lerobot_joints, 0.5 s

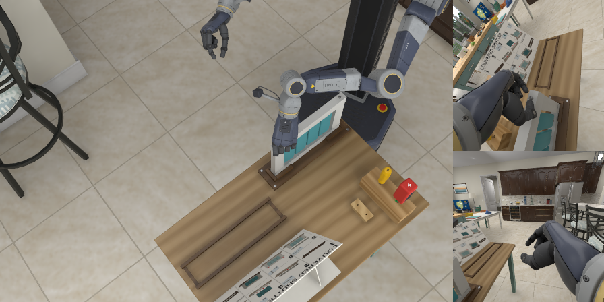R joints 95 35 -67 120 53 -51 31, 501 -323 362, 63 46 -63, 78 -45 44, 9, tips 15 30 124, 15 64 125, 6 44 75, -10 40 66, -22 39 60. L joints -5 70 -58 55 22 -86 66, 650 -12 247, 0 -2 -100, -95 -32 1, 10, tips 18 -29 106, 18 -65 108, 7 -44 74, -10 -42 65, -21 -39 59. Torso joints 611. Base. Camera 1286 308 1779, -32 -27 -91, -51 86 -8
{"right_j1.pos": 94.8, "right_j2.pos": 35.0, "right_j3.pos": -67.2, "right_j4.pos": 119.9, "right_j5.pos": 53.5, "right_j6.pos": -51.4, "right_j7.pos": 31.3, "right_grip.pos": 9, "right_thumb_x.pos": 14.8, "right_thumb_y.pos": 29.8, "right_thumb_z.pos": 124.1, "right_index_x.pos": 15.3, "right_index_y.pos": 64.2, "right_index_z.pos": 125.1, "right_middle_x.pos": 6.5, "right_middle_y.pos": 43.5, "right_middle_z.pos": 74.6, "right_ring_x.pos": -9.9, "right_ring_y.pos": 40.3, "right_ring_z.pos": 66.1, "right_little_x.pos": -21.6, "right_little_y.pos": 39.0, "right_little_z.pos": 59.7, "left_j1.pos": -4.6, "left_j2.pos": 70.3, "left_j3.pos": -57.8, "left_j4.pos": 54.7, "left_j5.pos": 21.5, "left_j6.pos": -86.4, "left_j7.pos": 65.8, "left_grip.pos": 10, "left_thumb_x.pos": 17.5, "left_thumb_y.pos": -29.4, "left_thumb_z.pos": 106.2, "left_index_x.pos": 17.8, "left_index_y.pos": -64.5, "left_index_z.pos": 108.1, "left_middle_x.pos": 6.5, "left_middle_y.pos": -43.9, "left_middle_z.pos": 74.1, "left_ring_x.pos": -10.2, "left_ring_y.pos": -41.6, "left_ring_z.pos": 64.9, "left_little_x.pos": -21.2, "left_little_y.pos": -39.1, "left_little_z.pos": 59.4, "t1.pos": 611.3, "forward.pos": 0.0, "left.pos": 0.0, "turn_left.pos": 0.0}

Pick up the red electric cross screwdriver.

{"right_j1.pos": 94.8, "right_j2.pos": 35.0, "right_j3.pos": -67.2, "right_j4.pos": 119.9, "right_j5.pos": 53.4, "right_j6.pos": -51.4, "right_j7.pos": 31.3, "right_grip.pos": 9, "right_thumb_x.pos": 14.8, "right_thumb_y.pos": 29.6, "right_thumb_z.pos": 124.1, "right_index_x.pos": 15.1, "right_index_y.pos": 64.5, "right_index_z.pos": 125.1, "right_middle_x.pos": 6.4, "right_middle_y.pos": 43.4, "right_middle_z.pos": 74.6, "right_ring_x.pos": -9.9, "right_ring_y.pos": 40.3, "right_ring_z.pos": 66.2, "right_little_x.pos": -21.4, "right_little_y.pos": 39.1, "right_little_z.pos": 59.8, "left_j1.pos": -5.0, "left_j2.pos": 74.5, "left_j3.pos": -55.4, "left_j4.pos": 55.4, "left_j5.pos": 23.0, "left_j6.pos": -90.9, "left_j7.pos": 63.6, "left_grip.pos": 10, "left_thumb_x.pos": 17.5, "left_thumb_y.pos": -29.4, "left_thumb_z.pos": 106.1, "left_index_x.pos": 17.8, "left_index_y.pos": -64.4, "left_index_z.pos": 108.1, "left_middle_x.pos": 6.5, "left_middle_y.pos": -44.0, "left_middle_z.pos": 74.3, "left_ring_x.pos": -10.2, "left_ring_y.pos": -40.1, "left_ring_z.pos": 66.1, "left_little_x.pos": -20.8, "left_little_y.pos": -39.1, "left_little_z.pos": 59.1, "t1.pos": 611.3, "forward.pos": 0.0, "left.pos": 0.0, "turn_left.pos": 0.0}
